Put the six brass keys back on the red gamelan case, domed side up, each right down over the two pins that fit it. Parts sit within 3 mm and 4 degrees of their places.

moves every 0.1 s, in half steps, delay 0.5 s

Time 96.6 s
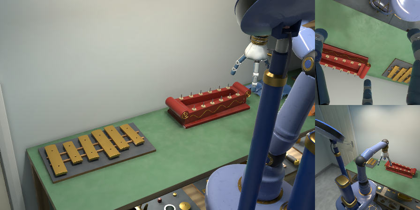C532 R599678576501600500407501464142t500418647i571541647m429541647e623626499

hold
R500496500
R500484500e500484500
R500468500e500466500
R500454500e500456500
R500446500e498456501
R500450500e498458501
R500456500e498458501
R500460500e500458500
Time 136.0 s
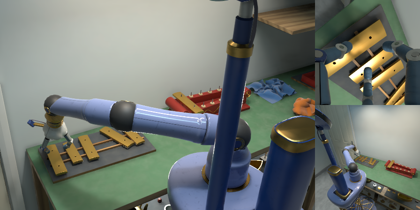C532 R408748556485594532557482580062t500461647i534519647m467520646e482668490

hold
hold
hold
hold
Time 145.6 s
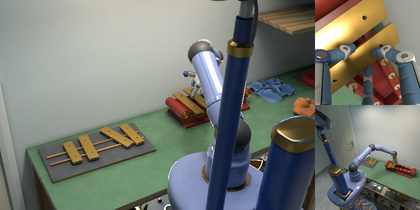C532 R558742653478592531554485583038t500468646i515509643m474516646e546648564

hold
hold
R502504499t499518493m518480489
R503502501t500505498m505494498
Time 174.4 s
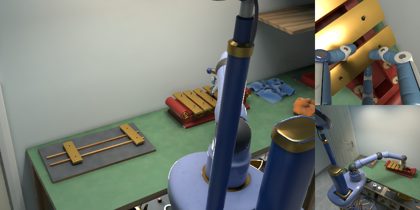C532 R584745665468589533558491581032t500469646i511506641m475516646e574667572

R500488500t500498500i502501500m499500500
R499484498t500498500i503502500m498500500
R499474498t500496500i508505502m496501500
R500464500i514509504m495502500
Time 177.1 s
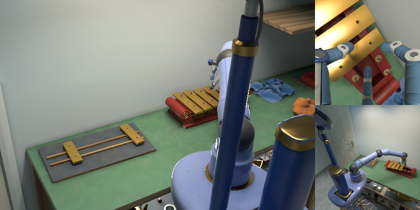C532 R584734665468589533558490581056t500464647i531518646m469519647e573658571

R472498484 B500484500
R474500485 B500485500
R475500487 B499486500
R475500487 B499486500
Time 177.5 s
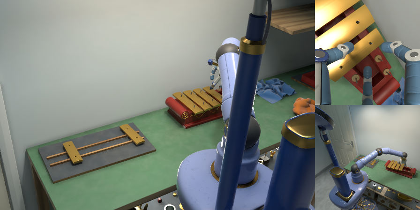C532 R584733665468589533558490581056t500464647i531518646m469519647e573653573

R479498487 B499487500
R481500491 B500489500
R485500491 B500491500
R489498494 B500493500
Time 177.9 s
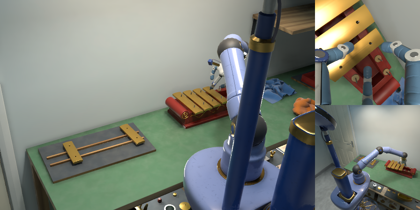C532 R584734666468589533558490581056t500464647i531518646m469519647e574648574

R491498495 B499496500
B500498500
R497500499
hold
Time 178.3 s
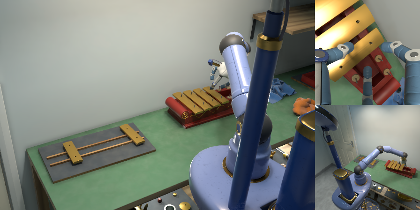C532 R584734665468589533558490581056t500464647i531518646m469519647e575645575

hold
hold
hold
R474498485t500499500i501501500m499500500
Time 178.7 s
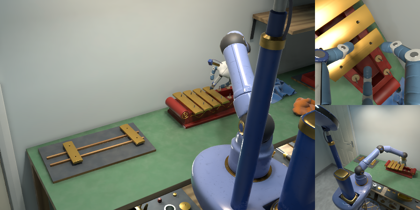C532 R584733665468589533557490581056t500464647i531518646m469519647e576644575

R447494466499498498500
R426492451500498496500
R416492444
R410494440498498496500
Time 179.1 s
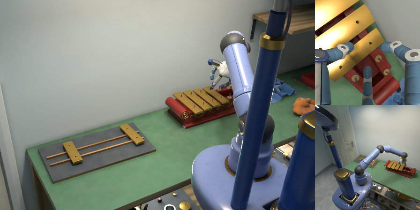C532 R584734666468589533557490581056t500464647i531518646m469519647e576644576

R408496440498498494500e442464453
R409498442498498494500e443470452
R409498442498498496500e450472452
R410498440498496496500e452474451
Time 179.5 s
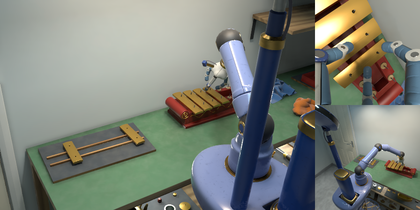C532 R575733660469589533557489582058t500463647i532518646m468518647e569638571

R410498440498496496500
R408498440498498494500
R409498442498498494500
R409498442498496496500
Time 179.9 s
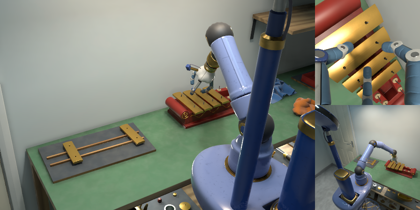C532 R558732648471590533556488582058t500463647i532519646m468519647e558629560

R411498442500496496500
R410502440500498496500
R408508440498498496500e447508446
R411518442498498494500
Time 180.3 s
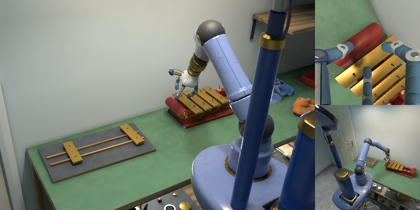C532 R536731634474591532553486584058t500463647i532519646m468519647e548624549

R412526443
R414536444500498496500
R420544447500496496500
R423550450
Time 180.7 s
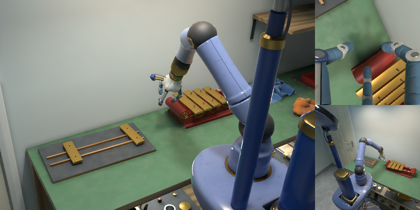C532 R517731621476592531551484585058t500463647i532519646m468519647e540622538

R429554454499498498500
R449552465
R467544479
R487524490
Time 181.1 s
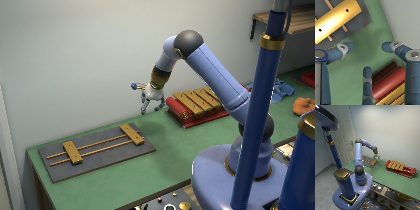C532 R498737609479593530549483585058t500463647i532519646m468519647e528627528

R497508497
R500500500
hold
hold
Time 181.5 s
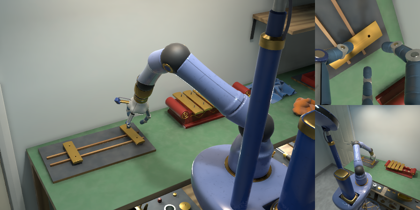C532 R485747600481593530548482586058t500463647i532519646m468518647e519635523

hold
R501514502
R502530504
R501536502
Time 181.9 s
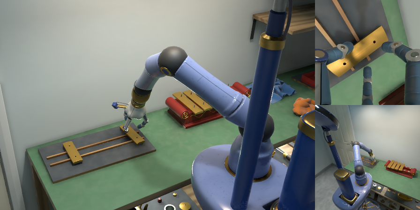C532 R482751598480593530548482586058t500463647i532519646m468518647e518637523

R500534500e491522510
R500528500
R500520500
R501510502
R500502500
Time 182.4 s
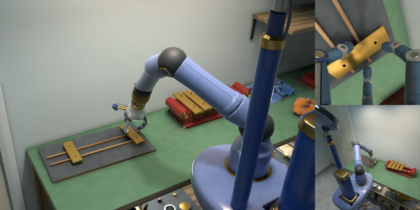C532 R482753598480593530548482586058t500463647i532519646m468518647e517639525

hold
Rt500504500i498499500m502499500
R500500500t500506500i496498500m504498500
Rt500508500i494496500m506496500
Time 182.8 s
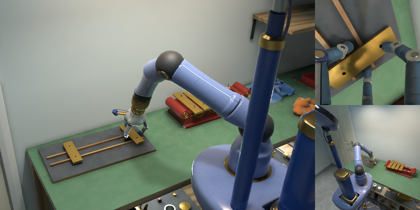C532 R482761599481593530548482586058t500463647i532519646m468518647e516643527

Rt500511500i490494500m510494500
Rt500500499i490494500m510494500
Rt500499499i489493500m499500500
Rt500510496i494496497m509494496
Rt500520494i487493493m517489492
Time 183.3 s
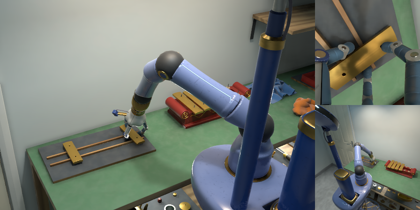C532 R482761599480593530548482586054t500466647i531518646m469518646e516643527

Rt500525491i481489489m524485487
Ri484491492m524483487
R501494502i491495496m523481487
R501484502t500520492i498499501m522481488
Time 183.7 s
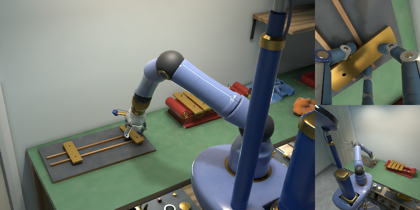C532 R482760599480593530548482586046t500468648i526515647m474516648e516643527

R502472504i503502503m521479487
R504460505i496497497
R514450507
R525438513
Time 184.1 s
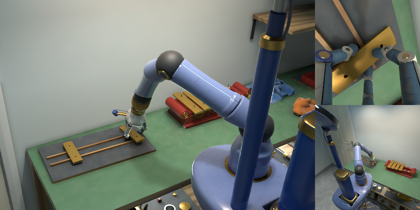C532 R482761598480593530548482586034t500472646i514508641m474517647e516643527

R546438527502500499500i499500500m519476487
R561446538i501502502
R573452546500502500500
R577454546500502500500
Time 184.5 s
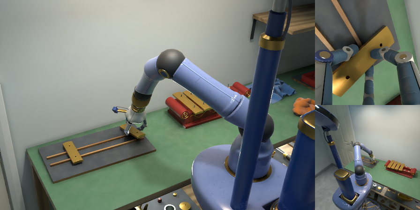C532 R482756599480593530548482586032t500473646i512507641m475519647e517640526

R578458548i501502502m519475487e539472527
R581460549503502501500e537478526
R582466551e538480530
R583470550502502499500e540484535
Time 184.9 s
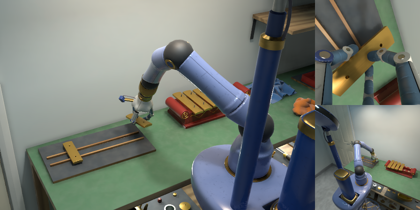C532 R491744604480593531548482586029t500473646i508505638m475518647e523632527

R583478550e539490538
R584486552502502499500e538496540
R586492551503504501500e539502542
R587494553i501501500m519475486e540506544
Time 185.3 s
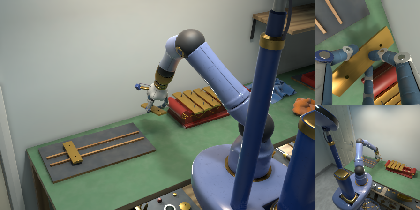C532 R507736615480593532549481585030t500473647i509506640m475518647e532625533

R586496551503502501500e538508545
R586496551503502501500
R586496551i496496497m520477487
R586496551502502499500
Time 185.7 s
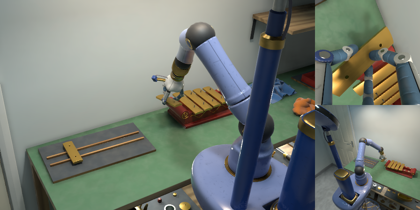C532 R525732626480592533550481585030t500472647i509507641m475518647e541623541

R584496552
R584496552503504501500
R586496551i503503502m519475486
R586496551
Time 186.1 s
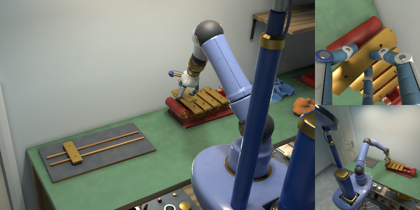C532 R543731637480592534552480583031t500472647i510507641m474517647e549624550

R586494551503502501500t500519492i500499500m520477487e540534540
R586496551
R581498549
R575500545
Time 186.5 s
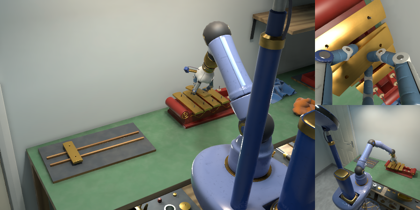C532 R561732649480591535553480582028t500472647i506504638m474517647e558629560

R563502537504502498500
R548506528
R534512519
R525516513
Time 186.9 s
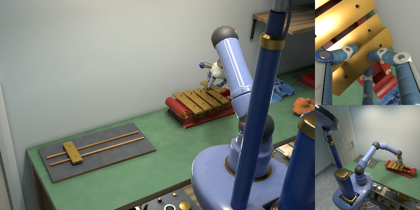C532 R579732660480591536554480582029t500472647i507504639m474517647e567636569

R512510508
hold
hold
hold
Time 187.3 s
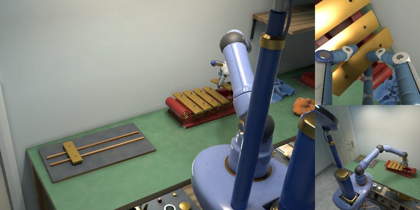C532 R592733668480591537555479581028t500472647i506503638m474517647e576644575

hold
hold
hold
R501494497
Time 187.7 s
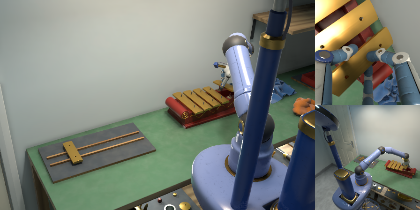C532 R596736670480591537555479581028t500472647i506503638m474517647e579647577

hold
hold
hold
R499500498503498503500
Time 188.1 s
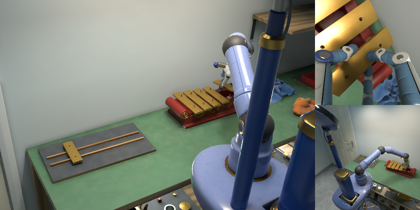C532 R596736670480591538555478581028t500472647i506503638m474517647e579647577

R499502498509498505500
R501504497512500508500
R502506495514500507500
R502506495514500507500
R500506496511500506500
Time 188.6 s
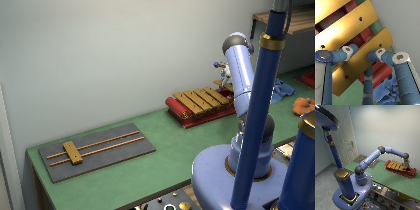C532 R596736670480590538555478581028t500472647i506503638m474517647e579647577

R501504497
R499502498
R499500498502500499500
hold
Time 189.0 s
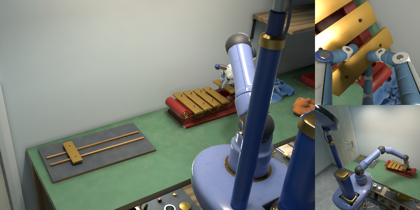C532 R596737670476586545555475579028t500472647i506503638m474517647e581644576

hold
hold
hold
R502500499497500499500
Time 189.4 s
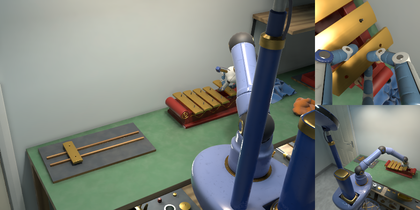C532 R596739670473583549556472578028t500472647i506503638m474517647e584643576

R502506499
R502508499498498501500
R502508499497500503500
R502506499496500506500
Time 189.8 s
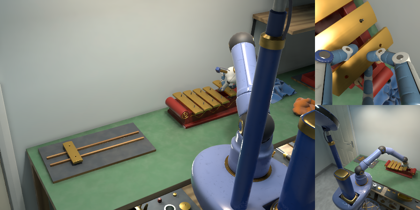C532 R596739670474583549556471578028t500472647i506503638m474517647e584643576

R502506499497500508500
R502506499495500509500
R504506498495500509500
R502506499495500509500
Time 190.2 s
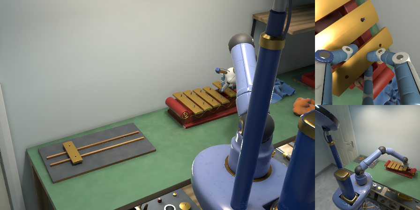C532 R596741670473584548556472578028t500472647i506503638m474517647e584645576

R502504499497500508500
R502504499
R501504497
hold
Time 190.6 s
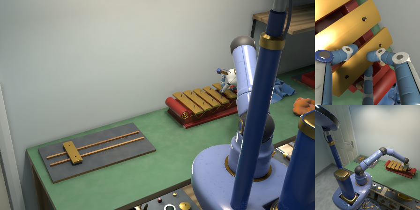C532 R596743670469584546557478579028t500472647i506503638m474517647e586648578

hold
R500504500t500514495m518486491
R503504501t500505499m506493498
R503502501t500499500m499500500
